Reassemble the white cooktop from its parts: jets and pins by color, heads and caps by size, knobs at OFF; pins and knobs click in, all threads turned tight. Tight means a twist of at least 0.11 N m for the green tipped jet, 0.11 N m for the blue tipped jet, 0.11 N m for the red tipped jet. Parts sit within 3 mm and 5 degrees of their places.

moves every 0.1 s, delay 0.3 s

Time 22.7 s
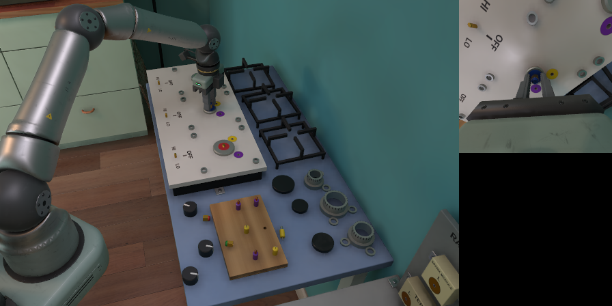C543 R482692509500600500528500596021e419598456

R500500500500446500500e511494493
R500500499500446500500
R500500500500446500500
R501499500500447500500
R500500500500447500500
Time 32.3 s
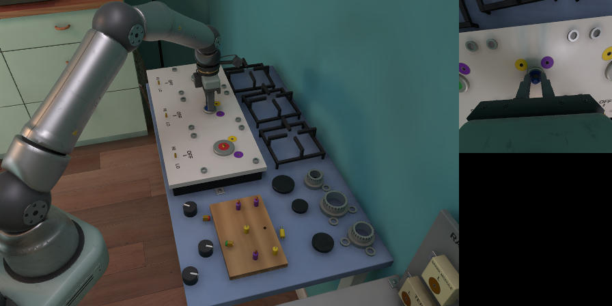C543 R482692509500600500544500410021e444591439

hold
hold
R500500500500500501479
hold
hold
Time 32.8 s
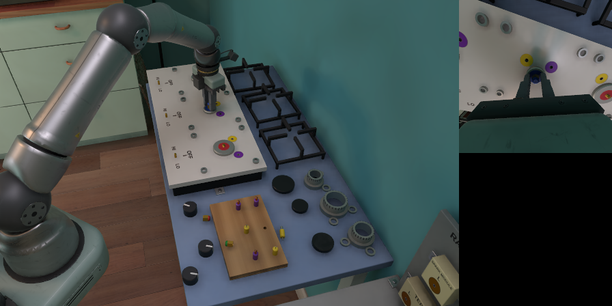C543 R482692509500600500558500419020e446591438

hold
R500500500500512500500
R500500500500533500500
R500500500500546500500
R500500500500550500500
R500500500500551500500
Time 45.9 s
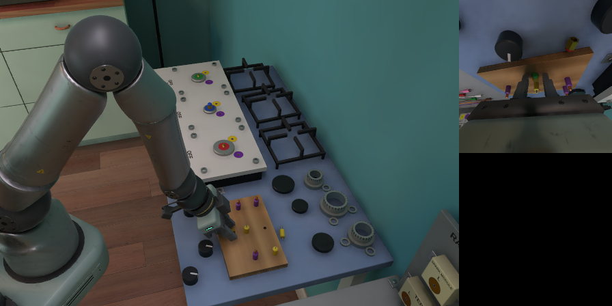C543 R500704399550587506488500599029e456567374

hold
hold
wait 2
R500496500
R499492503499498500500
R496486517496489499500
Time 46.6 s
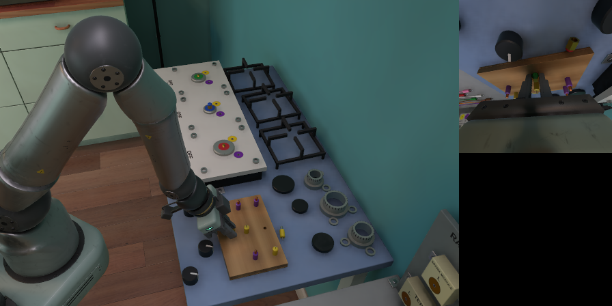C543 R500704399550587506488500599015e456567374

R494480532493478498500
R493478539492474497500
R493478539491474496500
R493479540491473495500e476489517
R493480540492473495500e479491513
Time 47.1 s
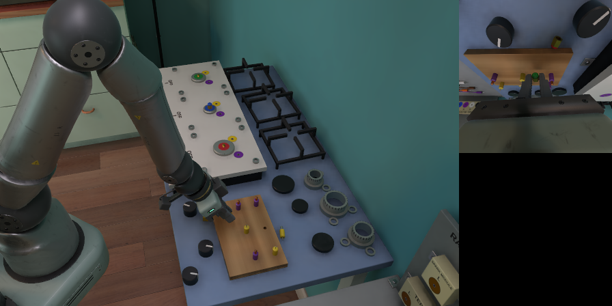C543 R498696411550586512461510592015e446560382

R493483540492473494500e481494514
R492486542491472493500e485497516
R492490543490472492500e489499517
R491494544490472491500
R491496545491471490500
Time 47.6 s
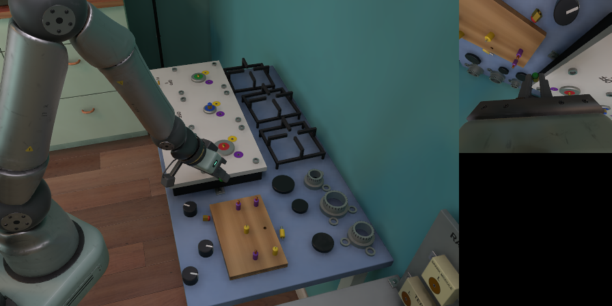C543 R493685436549583525420532551015e434556391

R492496545490470489500
R492496545490471488500
R491497546491472488500
R491497545491472487500
R492497544490472486500
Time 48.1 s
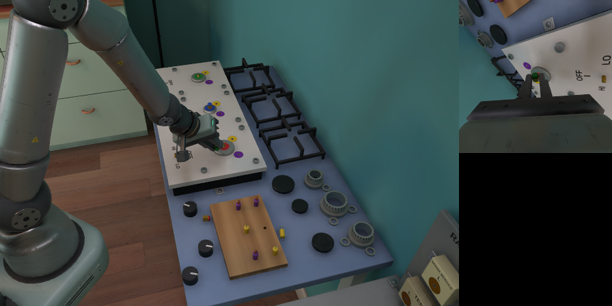C543 R488683461549579537416554494015e431558403

R491497545490473485500
R491496545491473484500
R491496545491473483500
R492497545491474482500e494510522
R491496545491475482500e493511522
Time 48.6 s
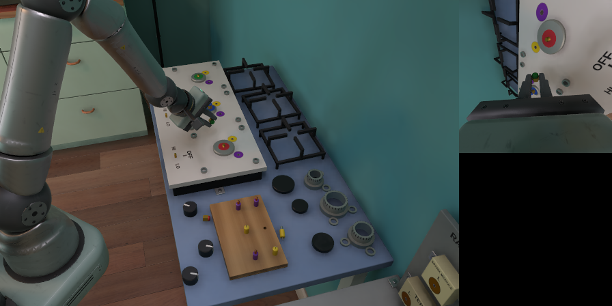C543 R484681484548574547446567449015e427562416

R491496545491475482500e489511523
R491497545491475480500
R492497545492476479500
R491497544492477479500
R491498543492478479500
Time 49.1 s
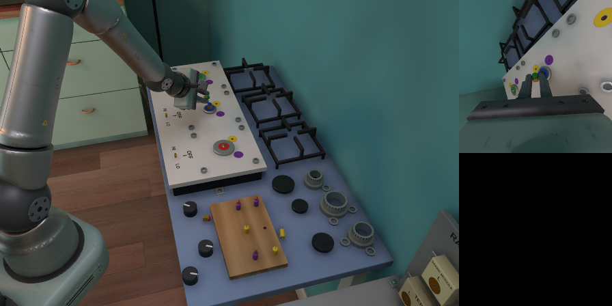C543 R480679510547567558504564423015e421569430

R491502543492479479500
R492506542492479479500
R493510540492481479500
R493513538493483479500
R492515536494484480500e479533527
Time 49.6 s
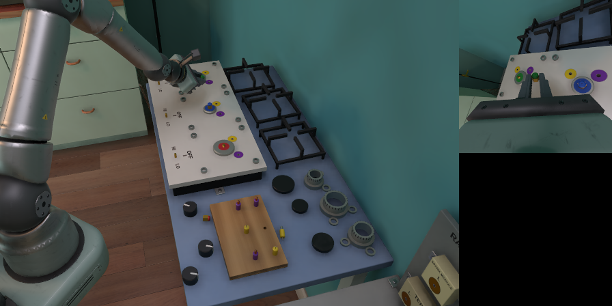C543 R475681536545558568563534430015e413580444

R493514533495485481500e477534525
R495511525496489486500e482528518
R497507515497494491500e488519511
R499503506499497496500e493509505
hold
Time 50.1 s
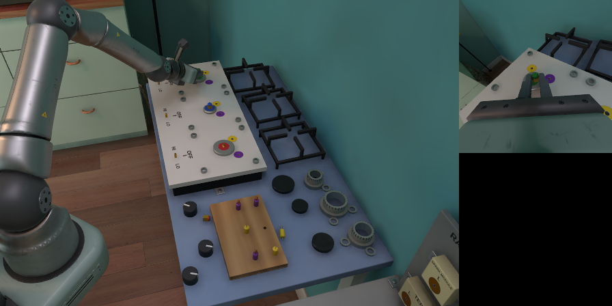C543 R471688554544551574585502448015e403597458

hold
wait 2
R500501500
R500503499
R501506499
R501507500
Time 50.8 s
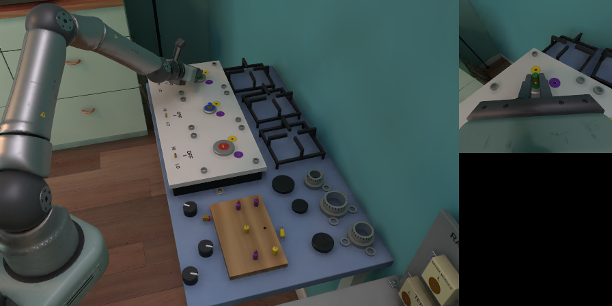C543 R471688555544550575586500449015e401599459

hold
R500502499
R500500499500500500500
hold
R500500499500500500511
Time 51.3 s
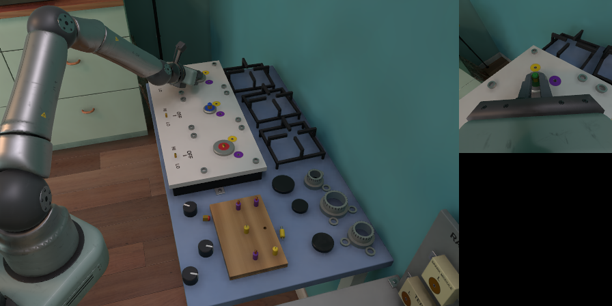C543 R471691555544550575586500449015e401601460

hold
hold
hold
R500500501499500501500
R500500501496502506500
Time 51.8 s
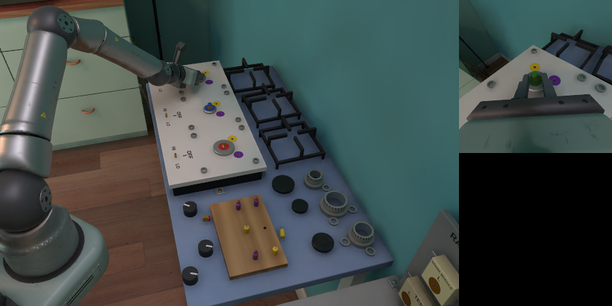C543 R471691554544550575586500449026e401601460

R500500500492504512500
R500500499488507518500
R500500500484510523500
R500500500482512525500
R500500500481513524500e536519500
R499501500481513521500
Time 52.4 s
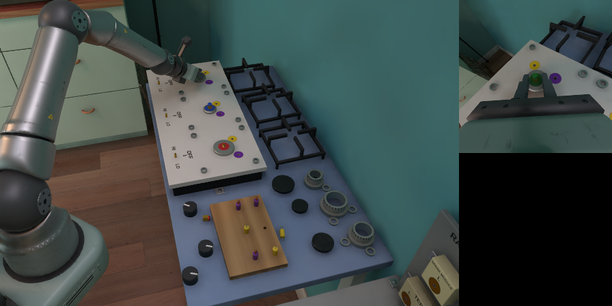C543 R471691555537569562580510441026e419595454

R498503500482512519500
R499503499484511515500
R500502499487509511500
R498500499491506507500
hold
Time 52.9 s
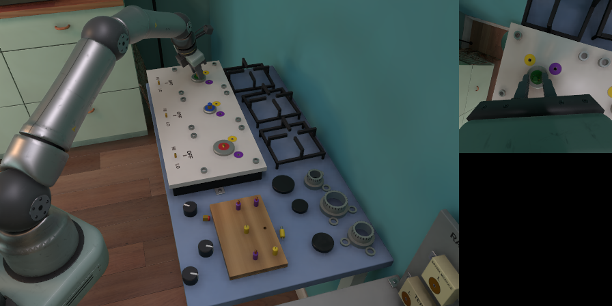C543 R471691555513595527557515419026e432614458

R500499500500500501474
hold
hold
hold
R501500500500500500500
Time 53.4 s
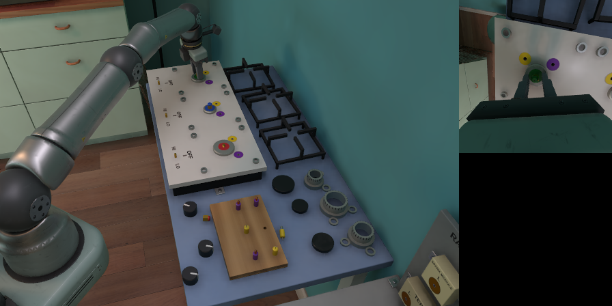C543 R471691554506599516550511414014e434626461

hold
hold
R500501500
R501502500501504501506
R501502500502522504500
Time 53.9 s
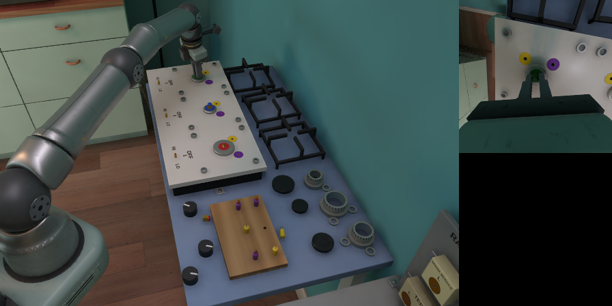C543 R471691554507599515550510414014e434627461

R501502500503541507500
R501502500504549508500
R501502500504552508500
R501502499504552509500
R501502499504551509500
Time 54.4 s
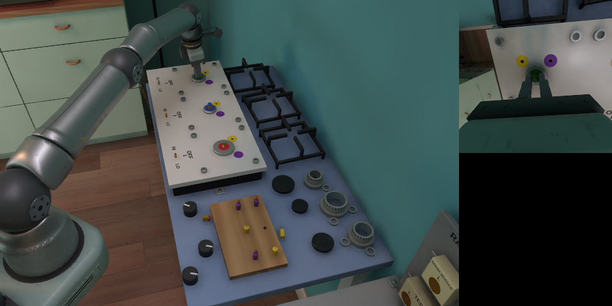C543 R471691554507599515500515401015e433627462

R501502499503552508500
R501502498503552508500
R501502498503551508500
R500502498503551508500
R500502498502552508500
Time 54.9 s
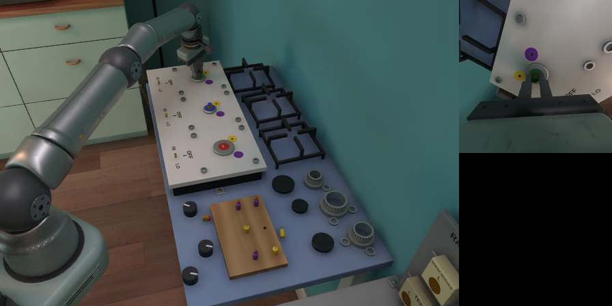C543 R471691555506598516416514448015e432627462

R500502498502552509500
R499502498503551508500
R499501499503551508500
R499501499503552509500
R499501499503552510500
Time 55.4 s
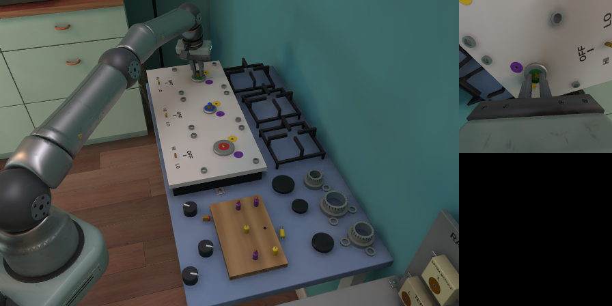C543 R471691555506599516406501533013e431627462

R499501499504551509500
R499501499504551509500
R499501499504552509500
R499501499504552509500
R499500499504552509500
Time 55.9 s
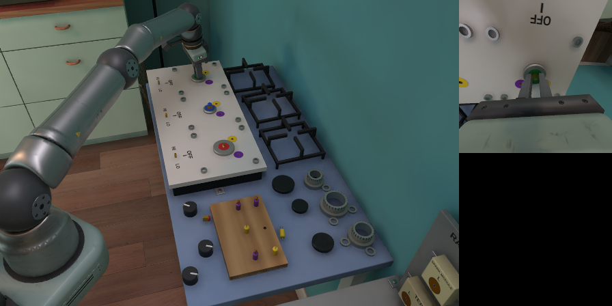C543 R471692554508599515476487596014e430628463

R499500499504552509500
R499500499504551509500
R500500499504551509500
R500500499503551508500
R499500499503552508500
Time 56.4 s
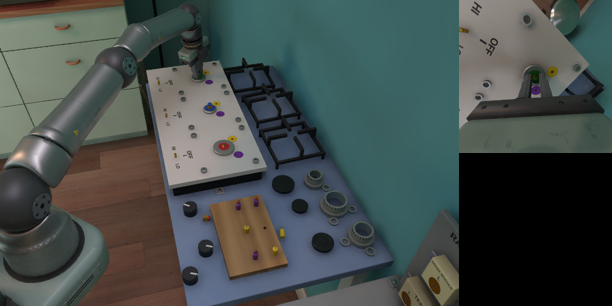C543 R471692554507599515569484571015e430628463

R499500499503552508500
R499500499503548507500
R499500499502530504500
hold
R499500500500502501500
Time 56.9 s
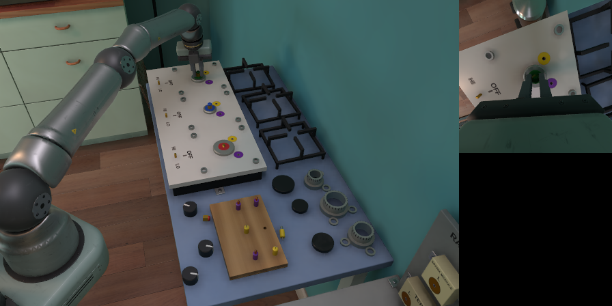C543 R471692554506599516598497482014e429628463

hold
hold
R499500500500500501510
R499500500500500501508
hold
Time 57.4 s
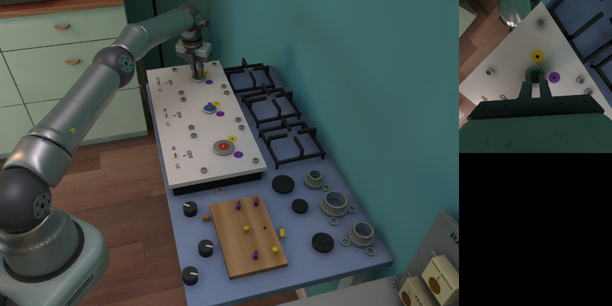C543 R471692554507598516594499465013e428628464

R501500499
R501500499500496499500
R500500500498478496500
R500500500497459493500
R500500500497450492500
